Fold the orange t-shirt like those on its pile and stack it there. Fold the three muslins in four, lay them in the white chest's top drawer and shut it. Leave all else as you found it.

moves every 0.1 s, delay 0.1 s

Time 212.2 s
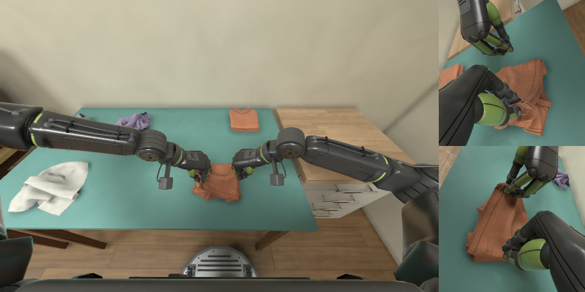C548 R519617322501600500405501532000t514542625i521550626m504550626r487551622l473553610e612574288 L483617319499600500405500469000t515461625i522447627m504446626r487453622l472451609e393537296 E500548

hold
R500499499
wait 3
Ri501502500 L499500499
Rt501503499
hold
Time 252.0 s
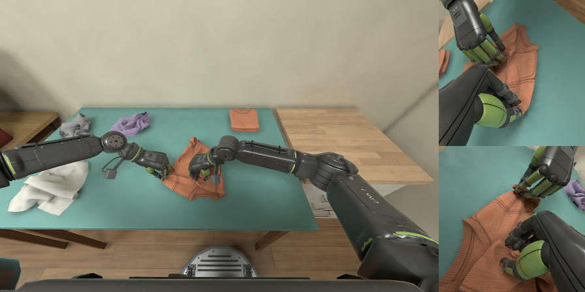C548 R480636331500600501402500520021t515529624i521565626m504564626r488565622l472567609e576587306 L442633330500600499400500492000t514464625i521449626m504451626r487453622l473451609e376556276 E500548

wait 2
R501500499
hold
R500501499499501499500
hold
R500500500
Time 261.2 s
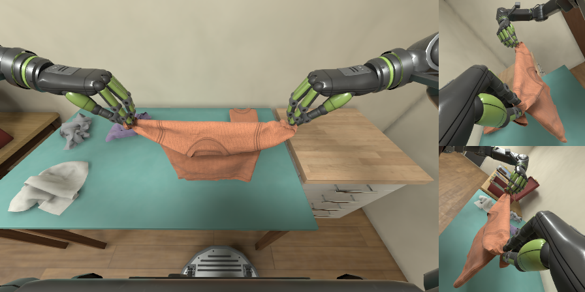C548 R542552319457590504410457507000t515539625i520551626m503549627r488547622l472549609e626558271 L447551319543590504410543492000t514463625i521449626m504451627r487453622l473451609e369545259 E500548

hold
hold
hold
hold
hold
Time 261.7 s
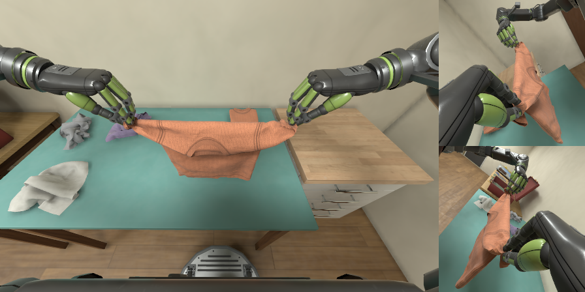C548 R542552319457590504410457508000t515539625i520551626m503549627r488547622l472549609e626558271 L447551319543590504410543492000t514463625i521449626m504451627r487453622l473451609e369545259 E500548

hold
hold
hold
hold
hold
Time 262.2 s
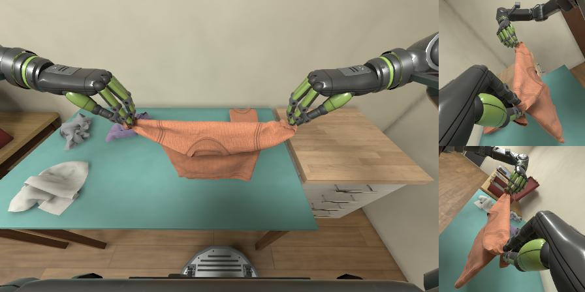C548 R542552319457590504410457507000t515539625i520551626m503549627r488547622l472549609e626558271 L447551319543590504410543492000t514463625i521449626m504451627r487453622l473451609e369545259 E500548

hold
R500501491 L500501491
R501504482e507495483 L500504483
R501508475 L500508475
R501511471 L500511471500500501500
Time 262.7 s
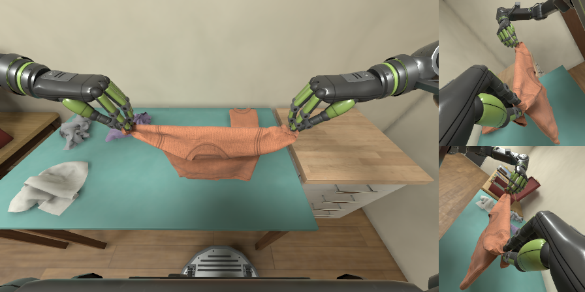C548 R542554314458590504410457508000t515539625i520551626m503549627r488547622l472549609e628557267 L447553314542590504410543492000t514463625i521449626m504451627r487453622l473451609e368546255 E500548

R501514470500500499500 L499514471
R501515473 L499516473
R501517475 L499518475
R501519476 L499519476
R501521477 L499522477
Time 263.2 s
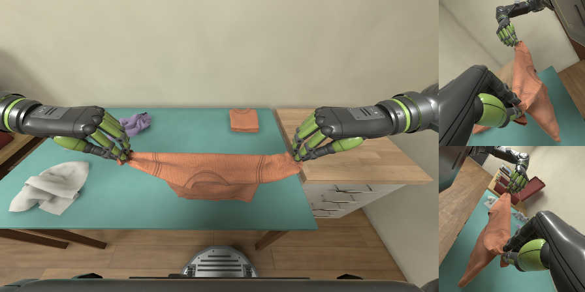C548 R543563300458591504410458508000t515539625i520551626m503549627r488547622l472549609e633554250 L446563300542591504410542492000t514463625i521449626m504451627r487453622l473451609e365552242 E500548

R501523481 L499523481e502511477
R501521495 L500521495
R501517511 L500517511
R501515526 L500515526
R501514534 L500514534
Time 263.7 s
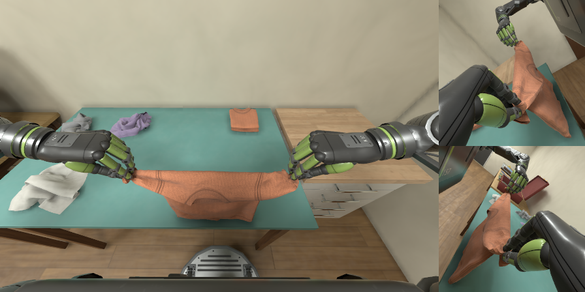C548 R543573298458591504410458508000t515539625i520551626m503549627r488547622l472549609e634551241 L446573298542591504410542492000t514463625i521449626m504451627r487453622l473451609e365554235 E500548

R500513534 L500513534500500501500
R500513530500500499500e495513528 L500513530
R500513528500500498500 L500512528500500502500
R500512527500500497500 L500512527500500503500
R500513527500501497500 L500513527500500503500e506494525
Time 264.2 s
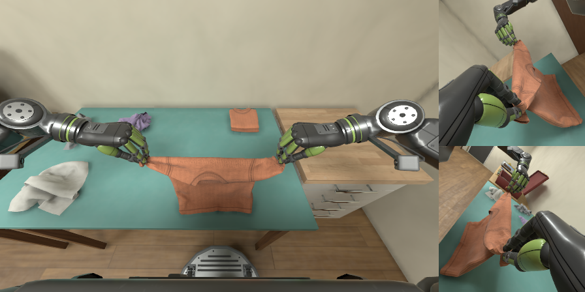C548 R543581315460591503409460508000t515539625i520551626m503549627r488547622l472549609e631560256 L446581315540592503409540492000t514463625i521449626m504451627r487453622l473451609e366552249 E500548

R500513527500501497500 L500514527500500503500
R500515525500500497500 L500515525500500503500
R500517524500500496500 L501518523499500504500
R500518523499499496500 L500518523499500504500
R500519523498499497500 L500519522498500504500
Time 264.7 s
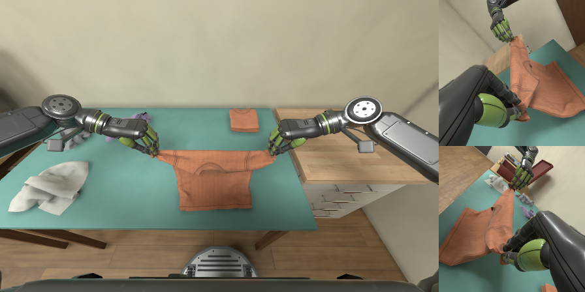C548 R543590328465594502407465508000t515539625i520551626m503549627r488547622l472549609e626566269 L446590328535594501407535492000t514463625i521449626m504451627r487453622l473451609e370550264 E500548

R500520522497499496500 L500520522497501504500
R500521521497499496500 L501521522497501504500e513501526
R500521521497499496500 L501522521497501504500e514499525
R500522521496500496500 L500521521497501504500
R499521521496500496500e484504520 L500521521497501504500
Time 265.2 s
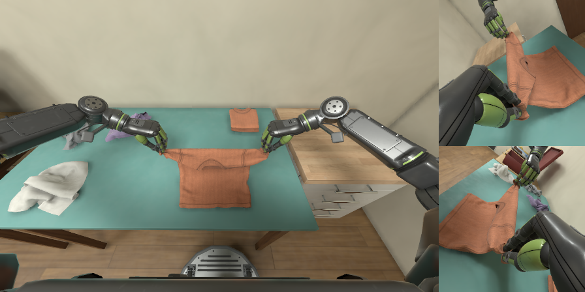C548 R543603342472596495404472508000t514539625i520551626m503549627r488547622l472549609e618572280 L446603342528596495404527492000t514463625i521449626m504451627r487453622l473451609e376550278 E500548

R499521521497499496500 L501522520497500504500
R500522520497499495500 L501522520497500504500
R500523519496499495500 L500522520497501504500
R500522519496499496500 L500523519496501505500e523516523
R499523519496500496500 L501523519495501505500e526519522
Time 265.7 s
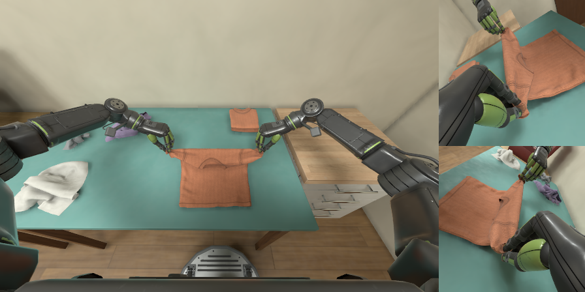C548 R543616353480597487402481508000t514539625i520551626m503549627r488547622l472549609e608575291 L446615353520597487402520492000t514463625i521449626m504451627r487453622l473451609e387555291 E500548

R500524519495500496500 L501524518494501504500e531522524
R500524518494499496500 L500523518494500504500
R500520515494499497500 L500521515494500504500
R500516512494499497500 L500517513494501503500
R500515511494499497500 L500515511494501502500
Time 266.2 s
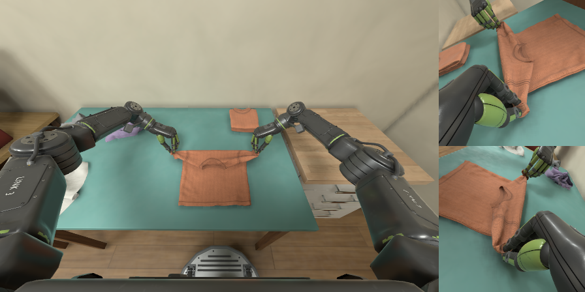C548 R543628363486596475401488509000t514539625i520551626m503549627r488547622l472549609e592577302 L446629363514596475401512491000t514464625i521449626m504451627r487453622l473451609e403566303 E500548

R500513509495499498500 L501512507495500502500
R500509506496500499500 L501506502497500502500
R500505502497500499500 L500501499
hold
hold
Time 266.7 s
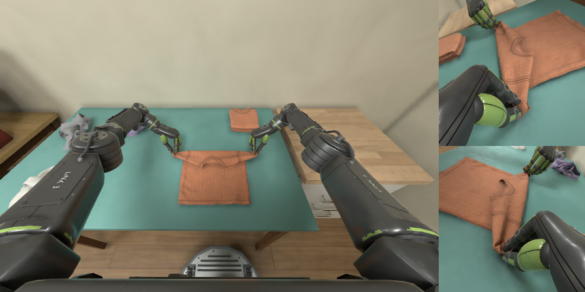C548 R543634367488594467401490509000t514539625i520551626m503549627r488547622l472549609e569575312 L446633366512594469401509491000t514463625i521449626m504451627r487453622l473451609e423572311 E500548

R501499496500500499500
L501498497
hold
hold
R500498497
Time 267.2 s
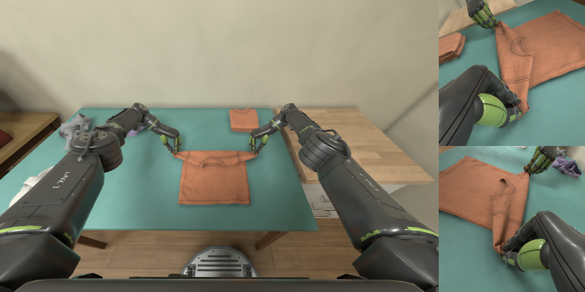C548 R543634367489594467401491508000t514539625i520551626m503549627r488547622l472549609e566574312 L446633366511594469401509491000t514464625i521449626m504451627r487453622l473451609e423572311 E500548

hold
R500499497501500500500t502518494i500491497m501496497r500503500l499503500e510503497 Lt502482493i499510496m501504497r500498500l499498501
R501499496502500500500t501503497i501503499m500508499r499511501l498511501 L500499496502500500500t502496497i500497500m500492499r500493500l498489502
R501499494503501500500t501488499i501515501m501518499r499520500l498520501 Lt501510499i500484500m500482499r499481501l498482501
R501498494503501500500t500483499i500518500m500520499r500520500l500519500 L500499496503500500500t501514500i500481500m500480500r499479500l500478500
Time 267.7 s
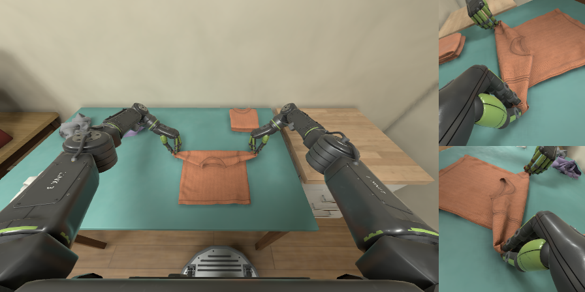C548 R543634367489594468401491508000t515539625i521552626m504551626r487550622l471552609e572575311 L446633366511595470401509491000t514463625i521448626m504449626r487451622l472448610e420571310 E500548

R501499496503500500500t500481500i500516500m501516500 L501499496503500500500t500516500i500482499m500485499r501484500l501485499
R500499497503500500500t500490500i500509499m500507500r501508500l501507499 L500499496503500500500t500509500i500491499r501491499l501493499
R500499496503501500500t500497500l501504500 L500499497503499500500t500503500l501498499
R501499496503501500500i500501500l501503500 L500499497502499500500i500501500
R500499496503500500500 L501499497502500500500i500501500
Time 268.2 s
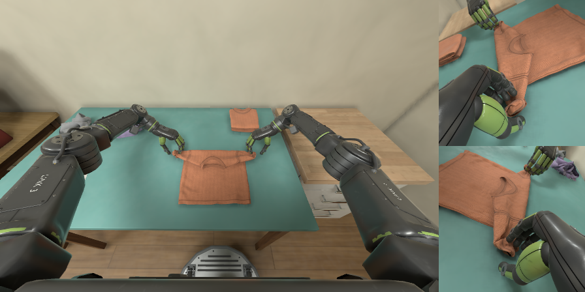C548 R544635365489596474401491509035t515522624i521571625m504571625r488572622l472573609e583578307 L446634365511596475401509491035t515478624i521428625m504428625r487428622l472427609e412570307 E500548

R500500496503500500500 L500500497503500500500m500500501
R501500497503500500500 L499500498503500500500
R500499497503501500500 L499499498503500501500
R500499497 L501499497
R501499498501500500500
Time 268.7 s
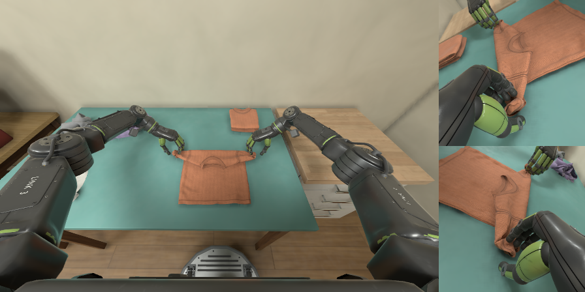C548 R544635365489597480401491509034t515522624i521571626m504571625r488572622l472574609e588579304 L446634365510597480401509492034t515478625i521429625m504428626r487428621l472427609e408569305 E500548

hold
hold
R500497498 L500498499
R502490497503502498500 L497491497503498501500
R505483495506505497500 L494483495506495502500
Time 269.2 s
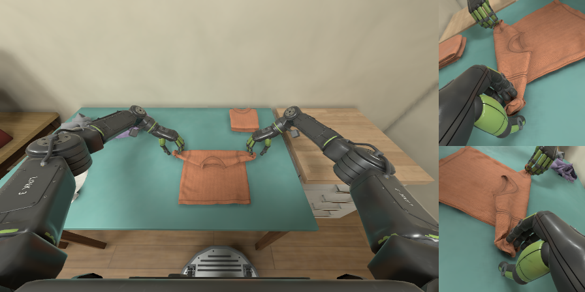C548 R544634364490598480401491509034t515522624i521571626m504571625r488572622l472574609e589579303 L446634364510597480401508491034t515478625i521429625m504428626r487428621l472427609e407569305 E500548

R506477492507507497500 L493478492507493503500
R504476490506509496500 L496478490507491503500
R501480489504510497500 L499481490505490503500
R497486488502510498500 L502486489502489502500
R494489487501511498500 L505488488500488502500
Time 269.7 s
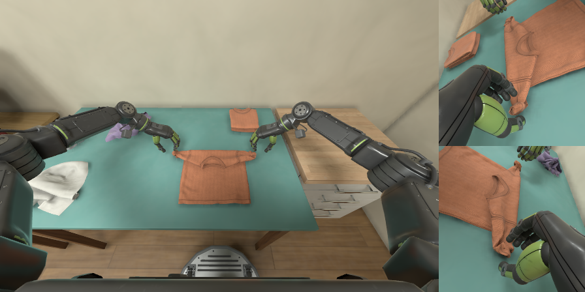C548 R546624361494600492403496524034t515522624i521571626m504571625r488572622l472574609e604575295 L443624361506599492403504476034t515478625i521429625m504428626r487428621l472427609e391560295 E500548

R491489486501512498500e514490490 L507489486500488502500
R488490484501513498500 L510490484501487502500
R485491482500514499500 L513491482501486501500
R481492481500515499500 L517492481500486501500
R477494481500515499500 L520493480500485501500
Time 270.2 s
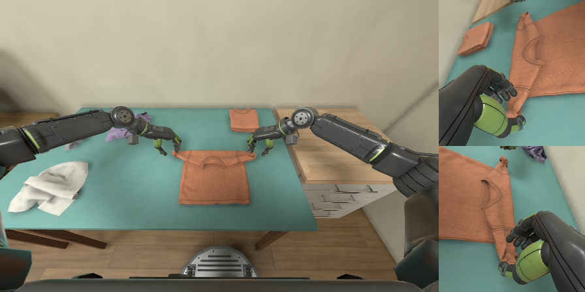C548 R539619353496600494412499547034t515522624i521571626m504571625r488572622l472574609e612570289 L448620353505600494412501453034t515478625i521429625m504428626r487428621l472427609e383554287 E500548

R473496479500516499500 L523494479500484501500
R472496478500516500500 L525495478499484500500
R476496482500513501500 L522496481499487499500e504485503
R482498487500510500500 L517498486500491499500
R490499493 L510498493500495500500
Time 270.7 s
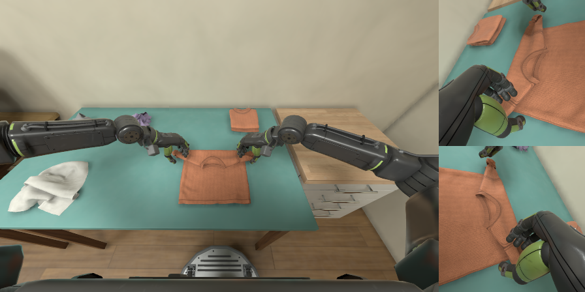C548 R526617343495600496427500569034t515522624i521571626m504571625r488572622l472574609e612569290 L460617343505600495427501431034t515478625i521429625m504428626r487428621l472427609e382545286 E500548

L503499498
hold
hold
hold
B508503500
B521506500
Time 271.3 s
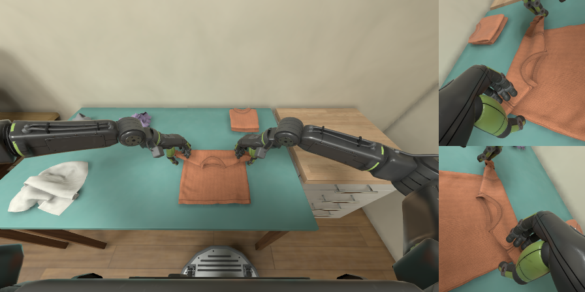C548 R524617342496600496429500571034t515522624i521571626m504571625r488572622l472574609e611570291 L462617342506600495429500429034t515478625i521429625m504428626r487428621l472427609e383544286 E500548

B531509500
B532510500
B526508500
B513503500
hold
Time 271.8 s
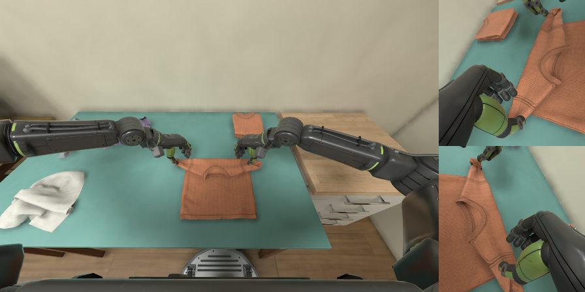C549 R524618341496600495429501571034t515522624i521571626m504571625r488572622l472574609e611570288 L462618341506600494429500429034t515478625i521429625m504428626r487428621l472427609e384544284 E500548

R504495491501501501500
hold
R499502503
hold
hold
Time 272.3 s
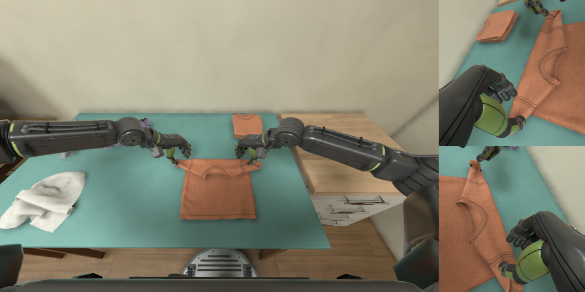C548 R524617342495600496430499571034t515522624i521571626m504571625r488572622l472574609e610570292 L461617342505600495429501429034t515478625i521429625m504428626r487428621l472427609e382544288 E500548

R500498498
hold
hold
R499504497500504500500t500501500i500498500r500498499l500499500 L504504498500496500500t500499500i500499501m500501500r500501500l500501500
R497510496500507500500t500502500i500499500m500499500 L508510497500492501500t500494499i500501500m500502499
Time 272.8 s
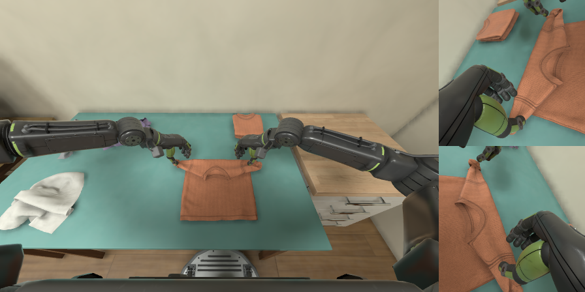C548 R524617341495600495430500571034t515522624i521571626m504571625r488572622l472574609e611570291 L462617342506600495429500429034t515478625i521429625m504428626r487428621l472427609e383544286 E500548

R494514494500511499500r500499500 L513515495500489501500t500499500i500499500m500501500
R493517492501514499500t500501500 L515517494501487501500i500501500m500501500r500501500
R493518491501515499500 L516518494501485501500t500502500i500501500
R494517491501514500500 L516517494501485501500
R495514494501511500500 L513513495501488500500
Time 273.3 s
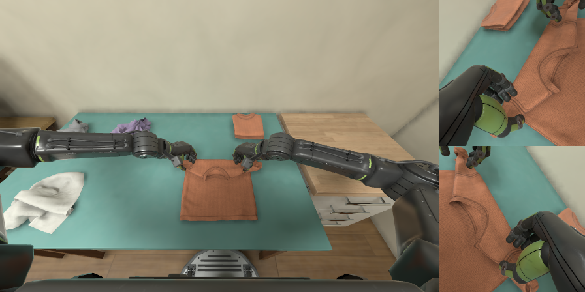C548 R521626338495600497447500585031t515524624i521570626m504570625r488571622l472573609e608576291 L468626340505600496446500416032t515476624i521429626m504430625r487429621l472427609e387550292 E500548

R496509496500508499500 L509509497501492500500
R497504497
R500501498500501500500 L501501499500499500500
L500499499
hold
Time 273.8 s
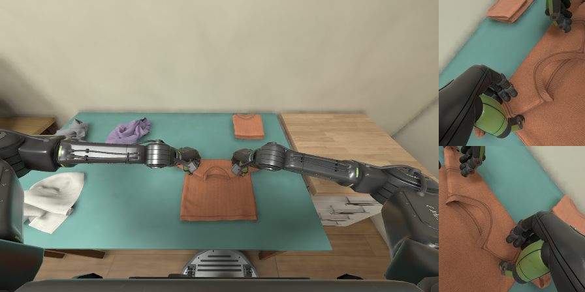C548 R519631337495600498458500591031t515524624i521570626m504570625r488571622l472573609e606581291 L472631339505600498458500409031t515477624i521430625m504430625r488430621l472427609e390556295 E500548

L500499499
R500503500 L500503499
R500507500 L501507499
R499509500 L502509499e505503504
R499508501 L501508500
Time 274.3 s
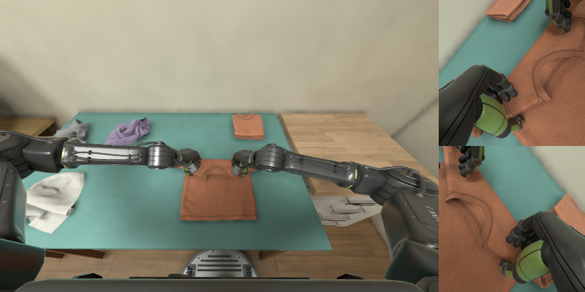C548 R519633337495600498458500591031t515524624i521570626m504570625r488571622l472573609e605582291 L473633339505600498458500409031t515477624i521430625m504430625r488430621l472427609e391557295 E500548

R500508501 L501508500
R500508500 L501508499
L501504499
hold
R500499499
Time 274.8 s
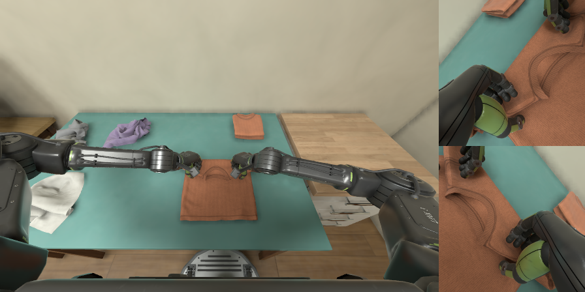C548 R519637337495600498458500591031t515524624i521570626m504570625r488571622l472573609e605584290 L473637339505600498458500409031t515477624i521430625m504430625r488430621l472427609e392559296 E500548

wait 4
L500499500
hold
hold
hold
Rt500505500i500494500m500495500r500494500l500495500 Lt500496500i500505500m500505500r500505500l500505500
hold
Ri500493500m500495500r500494500l500495500 Lt500496500i500505500m500506500r500505500l500505500
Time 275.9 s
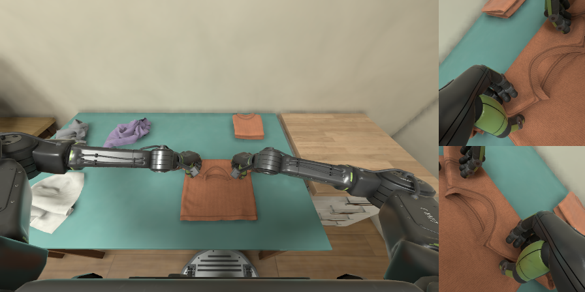C548 R519637337495600498458500591027t515526624i521568626m504568625r488568622l472571610e605584290 L473637339505600498458500409028t515475624i521432625m504432626r487432621l472430609e392559296 E500548

Rt500504500i500493500m500495500r500494500l500494500 Lt500496500i500505500m500506500r500505500l500505500
Rt500504500i500493500m500495500r500494500l500494500 Li500505500m500506500r500505500l500505500
Rt500504500i500493499m500495500r500494500l500494500 Lt500496500i500505500m500506500r500505500l500505500
Rt500504500i500493499m500494500r500494500l500494500 Lt500496500i500505500m500506500r500505500l500505500
Rt500504500i500494500m500495500r500494500l500494500 Lt500496500i500505500m500506500r500505500l500505500
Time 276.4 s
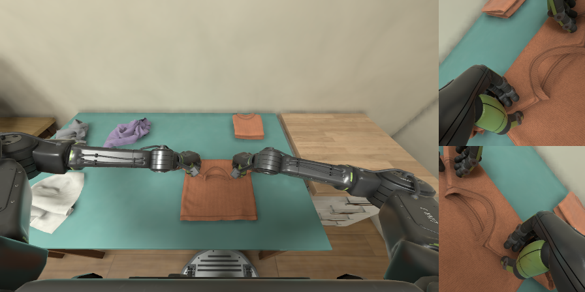C548 R519637337495600498458500591012t515532624i521557625m504561626r488559622l472562610e605584290 L473637339505600498458500409014t515470624i521440625m504441626r488439621l472437609e392559296 E500548

Rt500504500i500495500m500494500r500494500l501494500 Lt500496500i500505500m500506500r500505500l500505500
Rt500504500i500495500m500494500r500494499l501494500 Lt500496500i500506499m500506499r500505500l500505500
Rt500505500i500494499m500494500r500494499l501494500 Lt500496500i500506500m500506499r500505500l500505500
Rt500505500m500494500r500494500l500494500 Lt500496500i500505500m500506500r500505500l501505500
Rt500505500m500494500 Lt500496500i500505499r500505500l501505500
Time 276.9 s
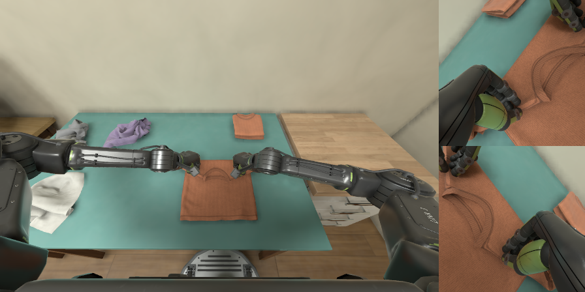C548 R519637337495600498458500591000t515538625i521549625m504552626r488550621l473553610e605584290 L473637339505600498458500409000t515464624i521448626m504450625r487447622l472445609e392559296 E500548

Rt500506500r500498500 Lt499495500i500505498r500505500l501505500
Rt500507499m500497499 Lt500494500l500504500
Rt500508499 Lt500493499
Lt500492499i500502500
Rt501511496i499493498m501497498 Lt500492499
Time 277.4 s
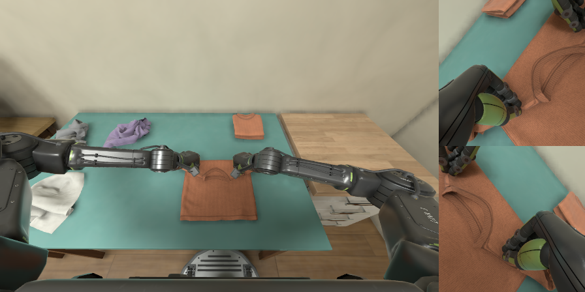C548 R519637337495600498458500591000t515541626i522551626m504547626r488547621l472549610e605584290 L473637339505600498458500409000t515461625i521451625m504452626r487453622l472451609e392559296 E500548

Rt502518493i498489496m501495497
Rt502519492i498488495m501494497 Lt501493497m501503498
Lt501486494i499507497m501505497
Lt502480492i499510496m501506496
Lm500505497
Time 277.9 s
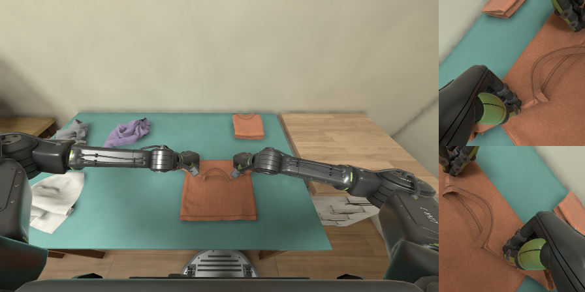C548 R519637337495600498458500591000t515543625i520551626m504547626r488547621l472549610e605584290 L473637339505600498458500409000t514457624i521450625m504454625r487453622l472451609e392559296 E500548

hold
Lt502483493
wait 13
R499499500
hold
hold
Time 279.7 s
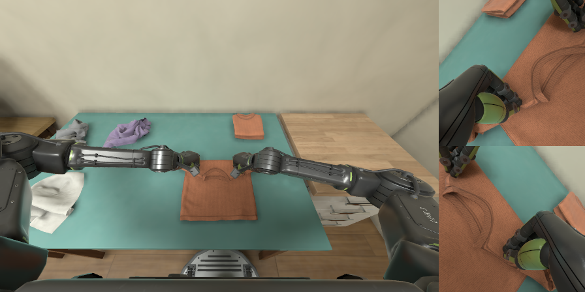C548 R519637338495600498458500591000t515543625i520551626m504547626r488547621l472549610e604584291 L473637339505600498458500409000t515455624i523449626m503454625r487453622l472451609e392559297 E500548

hold
R501496500 L500496500
R501493500 L500493500
R501490501 L499490501500500501500
R501488501 L499488502
R501486502e501490504 L500487502
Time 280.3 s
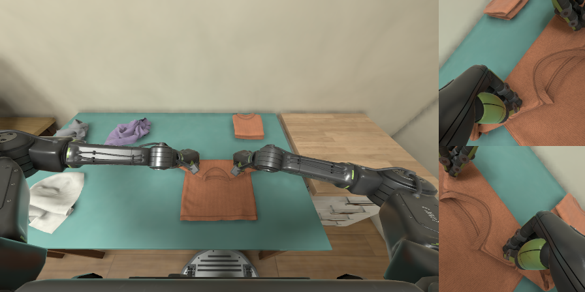C548 R519634338495600498458500591000t515543625i520551626m504547626r488547621l472549610e605583291 L473634340504600498458500409000t515455624i523449626m503454625r487453622l472451609e392558296 E500548

R501487502 L500488501
R501490501t501500500i501499500m500503500r500504500l500503500 L500490501
R501493500 L500493501t500502500i498501499m501496500r500496500l500496500
R500496500 L500496500
Rt500503499i499497499 Lt501501500r500497500
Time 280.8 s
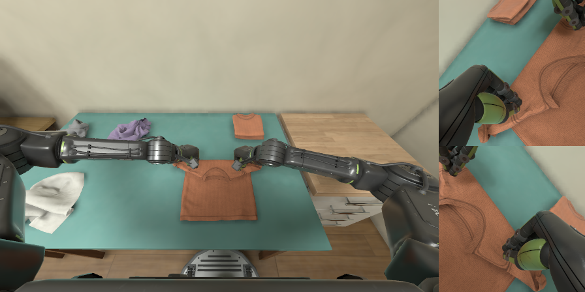C548 R520629339495600498458500591000t515542625i522552626m504550626r488550621l472552610e605580292 L473629341504600498458500409000t515456624i522448626m504452625r487451622l473450609e392555296 E500548

Rt500503499 Lt501488496i499508497m500501499
Lt501494499i500505499m500501500
Rm500500499 Lt501495499i500504499m500501500
Ri500497499 Lt501498499i499503499m500500501
Lt500500499i499502499m500499500
